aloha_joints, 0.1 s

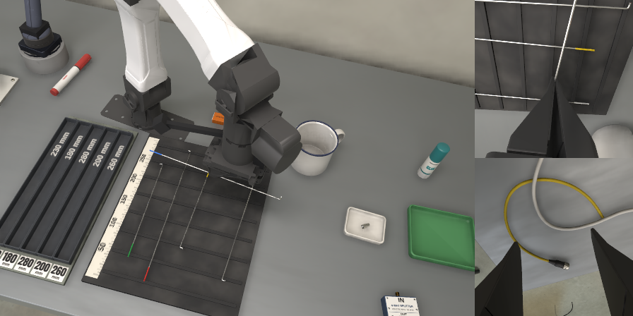R joints 0 27 72 83 88 1, 399 -294 117, -4 3 -100, 2 100 3, 75. L joints -65 2 113 65 90 25, 176 505 75, 0 -1 -100, -100 0 0, 1. Camera 576 665 735, -55 -16 -82, -37 93 7
[-1.139, 0.030, 1.978, 1.138, 1.567, 0.436, 0.01, 0.001, 0.473, 1.259, 1.448, 1.543, 0.017, 1.00]

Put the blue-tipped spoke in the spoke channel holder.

[-1.053, -0.010, 1.978, 1.164, 1.567, 0.381, 0.00, 0.001, 0.473, 1.259, 1.448, 1.543, 0.017, 1.00]
